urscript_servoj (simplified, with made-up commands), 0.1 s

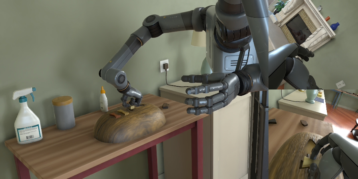R joints 79 42 -104 76 -89 94 25, 488 -211 109, 23 -26 -94, -85 -52 -6, 1, tips 16 32 108, 25 55 110, 6 45 66, -13 41 59. L joints 165 71 86 142 -56 -101 -74, 236 511 421, 100 5 3, 5 -100 7, 96, tips 17 13 122, 29 -106 123, 6 -107 125, -18 -107 121. Torso joints 709. Base. Camera 272 1251 649, 12 -95 -29, -99 -11 -7
right: servoj([1.3831, 0.7315, -1.8119, 1.3294, -1.5573, 1.6434, 0.4392])
right: rq_move(251)
right: set_thumb([0.016, 0.032, 0.108])
right: set_index([0.025, 0.055, 0.110])
right: set_middle([0.006, 0.045, 0.066])
right: set_ring([-0.013, 0.041, 0.059])
left: servoj([2.8817, 1.2318, 1.5052, 2.4826, -0.9827, -1.7648, -1.2980])
left: rq_move(0)
left: set_thumb([0.017, 0.013, 0.122])
left: set_index([0.029, -0.106, 0.123])
left: set_middle([0.006, -0.107, 0.125])
left: set_ring([-0.018, -0.107, 0.121])
set_torso([0.709])
set_base([0.000, 0.000, 0.0000])

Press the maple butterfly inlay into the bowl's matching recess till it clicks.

right: servoj([1.3782, 0.7268, -1.8116, 1.3076, -1.5557, 1.6422, 0.4300])
right: rq_move(255)
right: set_thumb([0.017, 0.036, 0.107])
right: set_index([0.025, 0.051, 0.107])
right: set_ring([-0.014, 0.042, 0.059])
set_base([0.000, 0.000, -0.0004])
